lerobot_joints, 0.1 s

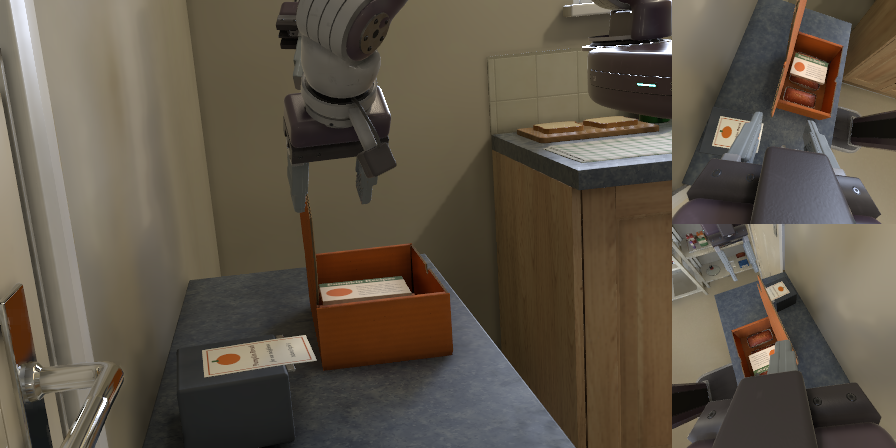R joints 7 39 2 94 -116 -52 51, 566 -91 341, 27 68 -69, 96 -27 11, 0. L joints 18 48 24 59 -138 -64 55, 561 205 235, 7 -61 -79, -99 -11 0, 60. Torso joints 841. Base. Camera 620 1054 398, -7 -97 -23, -99 9 -9
{"right_j1.pos": 6.8, "right_j2.pos": 39.0, "right_j3.pos": 2.3, "right_j4.pos": 93.9, "right_j5.pos": -116.4, "right_j6.pos": -51.7, "right_j7.pos": 50.9, "right_grip.pos": 0, "left_j1.pos": 17.5, "left_j2.pos": 48.1, "left_j3.pos": 24.4, "left_j4.pos": 58.8, "left_j5.pos": -137.8, "left_j6.pos": -64.4, "left_j7.pos": 54.6, "left_grip.pos": 64, "t1.pos": 841.2, "forward.pos": 0.0, "left.pos": 0.0, "turn_left.pos": 0.0}

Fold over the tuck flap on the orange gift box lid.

{"right_j1.pos": -1.0, "right_j2.pos": 49.6, "right_j3.pos": -3.0, "right_j4.pos": 78.2, "right_j5.pos": -127.6, "right_j6.pos": -55.1, "right_j7.pos": 65.9, "right_grip.pos": 0, "left_j1.pos": 15.5, "left_j2.pos": 53.9, "left_j3.pos": 19.2, "left_j4.pos": 51.9, "left_j5.pos": -142.6, "left_j6.pos": -69.6, "left_j7.pos": 57.8, "left_grip.pos": 64, "t1.pos": 841.1, "forward.pos": 0.0, "left.pos": 0.2, "turn_left.pos": 0.0}
